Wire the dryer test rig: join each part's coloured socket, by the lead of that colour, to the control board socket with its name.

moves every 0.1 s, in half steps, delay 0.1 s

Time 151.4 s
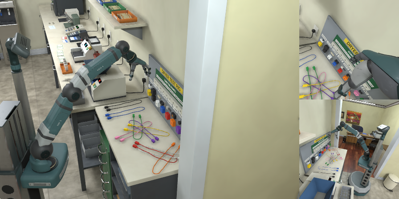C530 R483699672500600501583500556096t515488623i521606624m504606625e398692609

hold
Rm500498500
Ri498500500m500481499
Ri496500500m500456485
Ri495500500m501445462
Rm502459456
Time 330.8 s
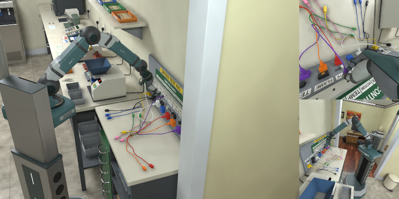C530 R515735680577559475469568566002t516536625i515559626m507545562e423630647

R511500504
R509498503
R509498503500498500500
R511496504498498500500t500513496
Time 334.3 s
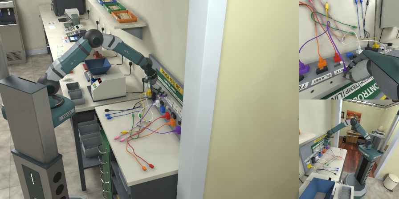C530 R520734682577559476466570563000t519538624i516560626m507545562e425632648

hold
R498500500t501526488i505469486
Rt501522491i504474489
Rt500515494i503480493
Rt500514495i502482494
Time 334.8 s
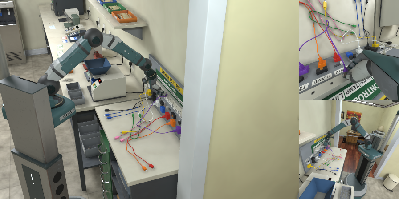C530 R520734682577559475467569565001t518537624i516560626m507545562e425632648

hold
R500500500t500511497i502487496
Rt500504499i501496499
Rt501499500i501501500
Rt500497500i500503500
Rt500496500i500505500
Rt498492500i499507499m500499505
Rt498494500i499504499m500499504
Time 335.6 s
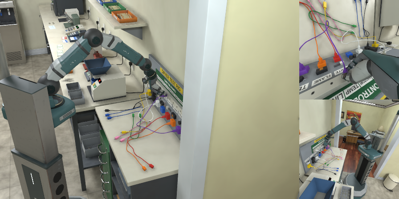C530 R520734682577559475467569565006t518534625i516563627m507545562e425632648

Ri499501499m500499508
Rt499499500m500500505
Rt499500500i500499500m500500504
R498498500i500499500m500500502
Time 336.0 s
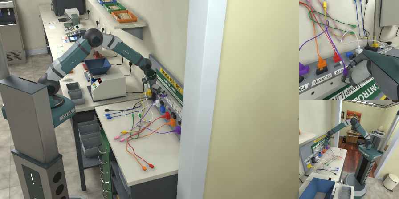C530 R520734682577559475467569565013t516528625i515567626m507544570e425632648

R486488500m499500502
R472474502m499500502
R455468499506508499500m500500502
R447474494512518502500m500500502
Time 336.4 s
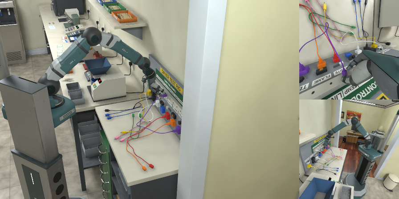C530 R516731682577559476468568565012t515528625i515566626m506544572e420627647

R453494485517532504500
R465512479521542507500
R472522476523546507500
R474524476525546506500
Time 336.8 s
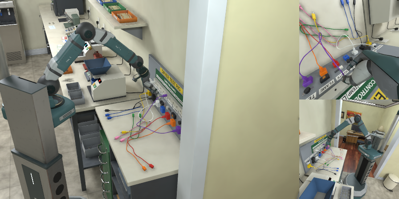C530 R506731678567566466484558580012t515528625i515566626m506544574e416622645

R474524476525546504500
R474524476525544506500
R474524474525544506500
R474524474525544506500
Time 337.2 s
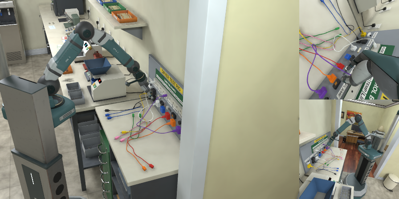C530 R500736673552575459511541590012t515528625i515566626m506544574e415621642

R474522474525546506500
R474522474527544506500
R476522473527544504500
R475522471527544504500
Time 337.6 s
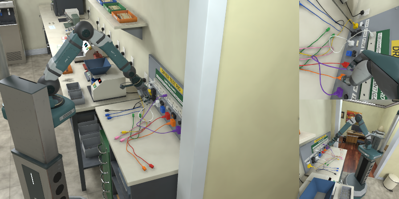C530 R495741668537584459537527589012t515528625i515566626m506544574e415620641

R475522471527544506500
R475524471527544506500
R475524471527544504500
R474524472527544504500
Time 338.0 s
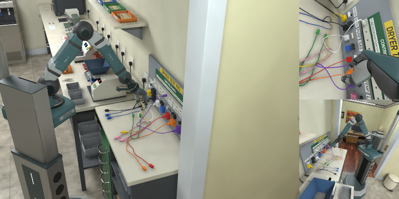C530 R488747661519593469567510573012t515528625i515566626m506544574e416620638

R473522470529544504500
R473522470529544504500
R475524469529544504500
R475524469529542504500
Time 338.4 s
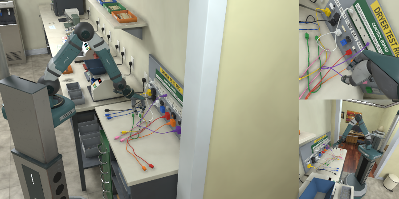C530 R482752656509598485587499549012t515528625i515566626m506544574e417621635

R473524470529542502500
R471524468529542502500
R471524468529542502500
R473524468531542501500
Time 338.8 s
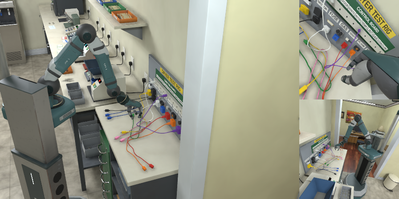C530 R476757650506600505598493518012t515528625i515566626m506544574e421623633

R473526470531542501500
R471526468531542501500
R471526468531542501500
R471526468530542500500
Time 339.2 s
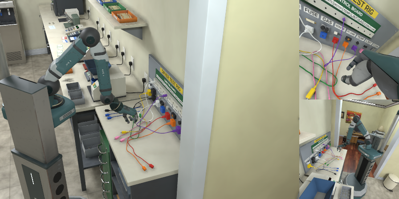C530 R470763645509596525599494485012t515528625i515566626m506544574e426628630

R471526470532542499500
R469526470532542499500
R469526470532540499500
R472526472530538498500
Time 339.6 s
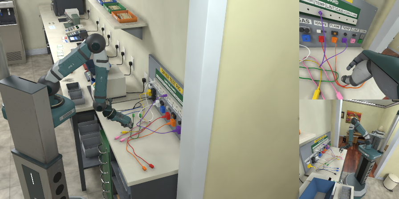C530 R464768639521588543589501455012t515528625i515566626m506544574e434636627

R472528474528534498500
R474530476526532498500
R481538481520524499500
R486544488514516498500
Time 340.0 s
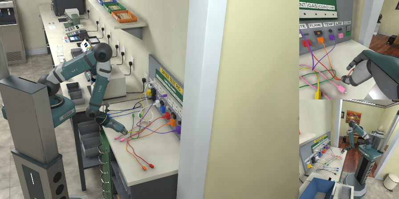C530 R459773635534578553576511435012t515528625i515566626m506544574e442648624

R493538493508510499500
R497528496
R500516498
hold
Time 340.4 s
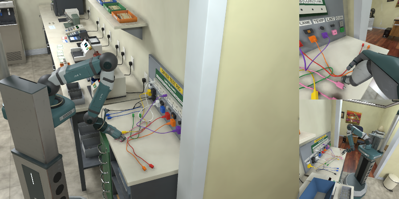C530 R457781633538575555572514432012t515528625i515566626m506544574e446657624

R502502500
hold
hold
hold
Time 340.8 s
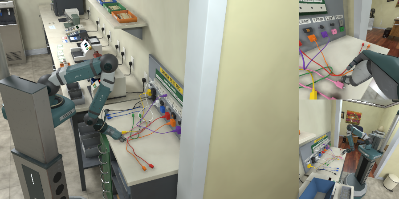C530 R458781633538575555572514432012t515528625i515566626m506544574e446657624

R498508512500496500500
R498518525500492500500
R497526533500490500500
R497528537500488500500
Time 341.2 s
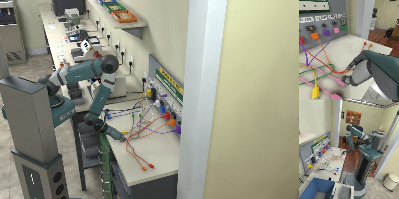C530 R457785638535575557575514435012t515528625i515566626m506544574e447661628

R496530527500492500500
R498528514500496500500
R499522506500498500500
R500516502
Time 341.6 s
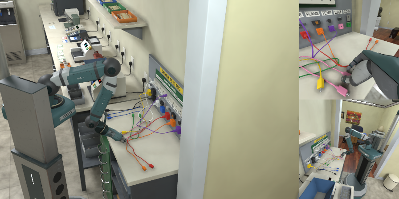C530 R457790642532575558578514439012t515528625i515566626m506544574e448667631

R500510500
hold
hold
Rt500506500i500496500
R498506502498498502500
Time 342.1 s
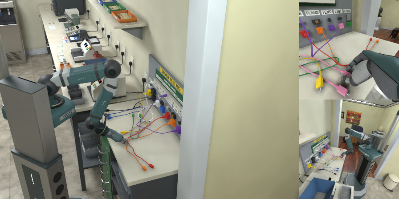C530 R457791641533575558578513439011t515528625i516565625m506544574e449669631

R498506502495494505500t500506500i500496500
R501502504489490508500t500506499i500496500
R501502504481482509500t499501499i499498500
R503502506475476512500t500503499m500500499
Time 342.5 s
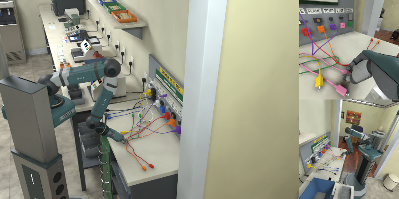C530 R457791642528579555581512442003t515534625i516561626m506544574e448665631

R503502506473472512500m500500498
R501502506471468510500m500500497
R501502506471466508500
R503502508473464506500
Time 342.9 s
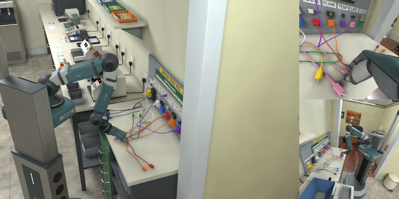C530 R457791642514589544589508456003t515534624i516560625m506544572e446658632

R501502508472464504500
R501502508472462502500
R501502508474462502500
R501502508474462500500
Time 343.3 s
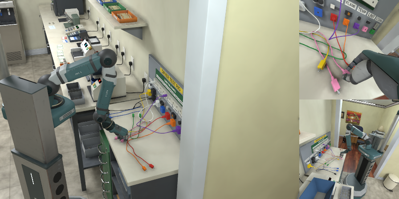C530 R457791642501597525598504483003t516534624i516560625m506544571e443653633

R501502506475462498500
R499502506475462496500
R499502506475462494500
R497504507475462494500
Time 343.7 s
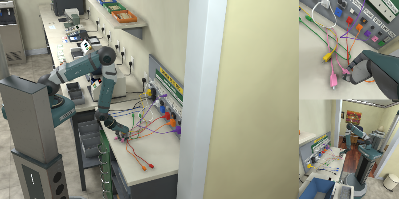C530 R457791642499600506600501510003t516534624i515561626m506544571e442651635

R497504507475462494500
R497504507475462494500
R497504507476462491500t498502499m500500499
R495504505476462489500
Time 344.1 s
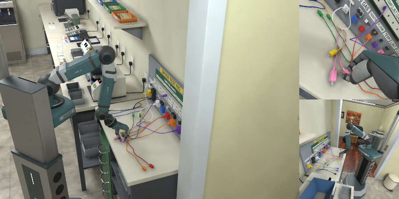C530 R457791643505599489593499537003t516534624i515561626m506544571e442651638

R495506505476462487500
R493506505476464487500
R492506503476464485500
R492506503477466483500
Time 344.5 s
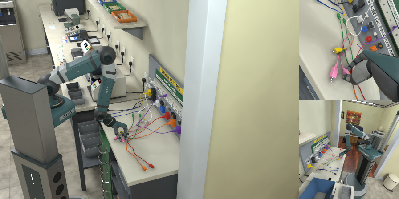C530 R457791643518596477582499557004t515534624i515561626m506544570e442653640

R492506503477466479500
R492508503476468477500
R492506501479472479500
R492506501483476480500
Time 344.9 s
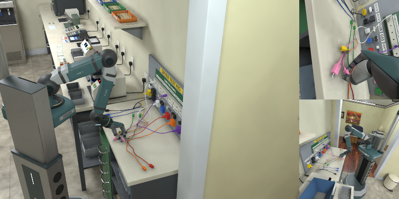C530 R457791643538587468565499576004t515534624i515561626m506544570e443659643

R494506501485482484500
R496506499490488487500
R498504498495494493500
Rt501503500
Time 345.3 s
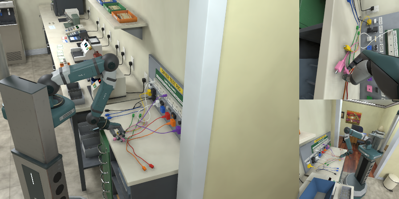C530 R456792644554577466554499584004t514534624i515561626m506544570e445666645

hold
hold
Rt501506498i501495498
R500500500t501514496i502487496m500500499
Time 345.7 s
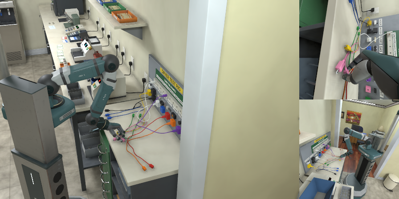C530 R456792643555576466554499584003t515534624i515562626m506544570e445666645

R500484500t503522492i504478492m500500497
R502464498498498502500t503523491i504477491
R515442494488494504500t502515495i503485495m500500497
R534430487479490505500t502511496i502489496m500500497
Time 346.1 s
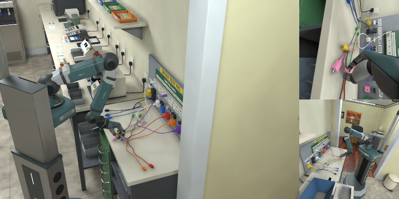C530 R457787643554576465553502585001t515536624i516560625m506544568e442657644

R556434480469484507500m500500497
R571446475461478510500m500500497
R583458471459474512500t501513496i501488496
R586468467460472514500t502516495i502485495m500501498
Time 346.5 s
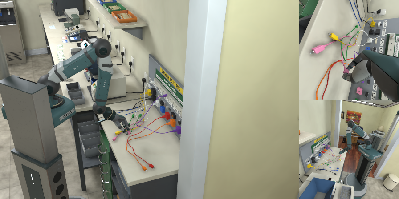C530 R470773639556569454540525588001t515536624i516560625m506544564e433637636

R588478465460470516500t502519493i502483493
R592484464462468518500t503521492i503480492
R593488462464468519500t503523491i504478491
R593492460468466519500t504525489i505476489
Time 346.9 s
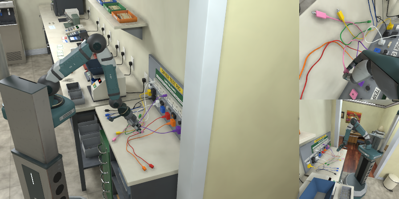C530 R489769631559562449516554583001t514536624i516560625m506545563e432634630

R593494460471464521500
R593496460473462522500
R593494460475460522500
R593498462477460520500
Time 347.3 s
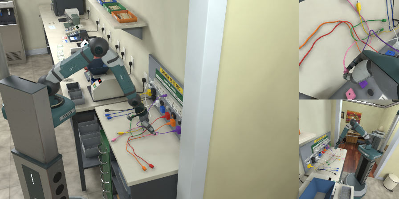C530 R509767623563561452485571569001t514537624i516560625m506545563e437640626

R591508470482466517500
R582520484488472514500
R564526498493484507500
R548526509498494502500
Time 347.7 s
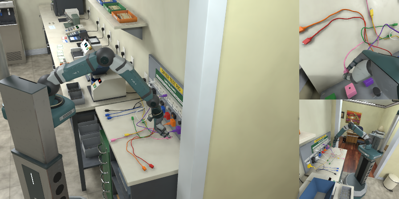C530 R528770618566564460461574555001t514537624i516560625m506545563e444654624

R532520511500498498500t503522491i504478491
R522512509t502514495i503486495
R511506504t502511497i502489497
R506502501
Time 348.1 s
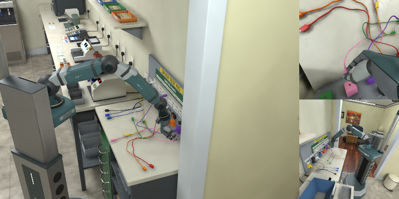C530 R534774620567563461461575554001t514536624i516560625m506545563e447660624

hold
R500500502
hold
hold
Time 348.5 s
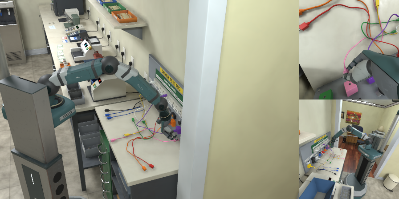C530 R535774620567563461461575554002t515536624i516560626m506545563e447661625

hold
R504498501
R509496503
R513496504
R517498506
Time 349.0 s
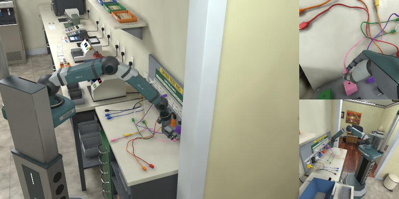C530 R536773621567563461461575554002t515536624i516560626m506545563e447661625

R515498506
R513498504
R511500504
R509500505
